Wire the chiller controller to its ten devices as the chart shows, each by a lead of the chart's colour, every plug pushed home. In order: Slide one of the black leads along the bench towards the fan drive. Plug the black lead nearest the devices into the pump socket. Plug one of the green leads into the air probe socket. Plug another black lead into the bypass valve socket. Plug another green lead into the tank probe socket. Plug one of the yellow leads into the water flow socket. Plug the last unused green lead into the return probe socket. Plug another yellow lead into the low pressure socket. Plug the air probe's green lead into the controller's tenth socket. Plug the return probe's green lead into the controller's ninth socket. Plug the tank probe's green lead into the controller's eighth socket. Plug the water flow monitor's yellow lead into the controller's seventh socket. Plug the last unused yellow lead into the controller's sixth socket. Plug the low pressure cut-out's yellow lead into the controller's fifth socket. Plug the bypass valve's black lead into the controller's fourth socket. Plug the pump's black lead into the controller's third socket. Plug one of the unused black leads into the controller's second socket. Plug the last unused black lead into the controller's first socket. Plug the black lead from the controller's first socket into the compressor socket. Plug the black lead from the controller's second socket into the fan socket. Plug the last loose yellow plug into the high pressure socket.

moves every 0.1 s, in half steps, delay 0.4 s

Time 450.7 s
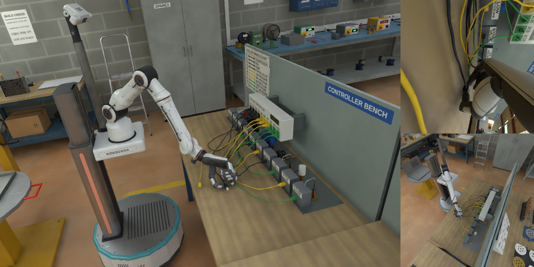C528 R514730519520561424597499524011t524544655i525590657m509562606r486557593l470555585e425597583

R498504501
R497504503t500505500i500497500
Rt501507500i500495500
Ri500495500
Ri501494500
R497504500i501494500
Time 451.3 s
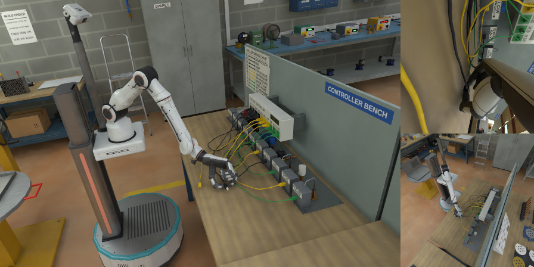C528 R514731519520561424597499524011t524544654i525590657m509562606r486557593l470555585e426597583

Rt501500499i501496498
Rt502509495i502489494m500500496r500501497l501500497
Rt502517492i503482490m500499495r500500496l501501496
Rt503519491i504480490r500500496
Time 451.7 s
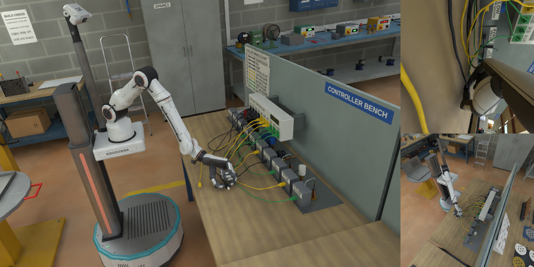C528 R514731519520561424597499525003t524550655i525586657m509561605r486557593l470555585e426597583

Rm500500495r500500496l501501496
Ri503480489m500500495r500500496
Rt502519491r499500496l501501497
Rm500500496r499501496l500501497
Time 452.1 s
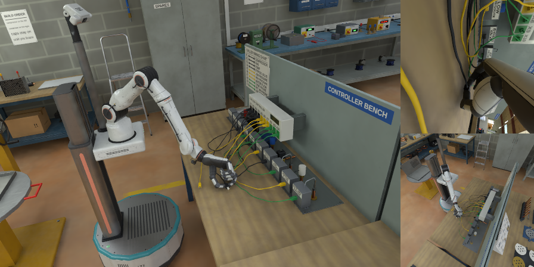C528 R514731519520561424597499524000t524551653i525584656m509561601r486557590l470556581e426597583

Ri494482490m500500496r500501496l500501497
hold
R491516505i496481489m500501497r500501497l500501497
hold
